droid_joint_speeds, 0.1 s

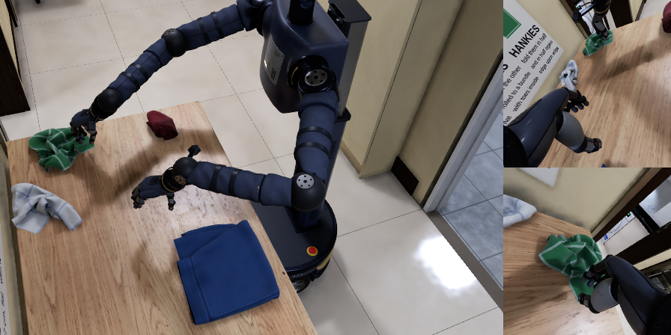R joints 70 8 -81 48 32 -72 81, 729 -109 844, 3 -2 -100, 86 -52 4, 20, tips 14 28 124, 23 63 128, 4 63 126, -13 63 123, -29 64 110. L joints 71 65 -82 103 78 -46 4, 551 269 908, 0 0 -100, -82 58 0, 70, tips 15 -4 124, 21 -89 125, 4 -89 125, -12 -89 122, -27 -92 108. Torso joints 696. Base. Camera 628 1166 2046, -25 -62 -74, -95 31 6

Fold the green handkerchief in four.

[-0.01, 0.07, 0.03, -0.01, 0.06, 0.11, -0.16, 0.62, 0.000, 0.000, 0.000, 0.000, 0.000, 0.000, -0.004, 0.027, -0.001, 0.000, 0.011, -0.007, 0.002, 0.009, -0.005, 0.00, 0.00, 0.00, 0.00, 0.00, 0.00, 0.00, 0.27, 0.000, 0.000, 0.000, 0.000, 0.000, 0.000, 0.000, 0.000, 0.000, 0.000, 0.000, 0.000, 0.000, 0.000, 0.000, 0.000, 0.000, 0.000, 0.00]
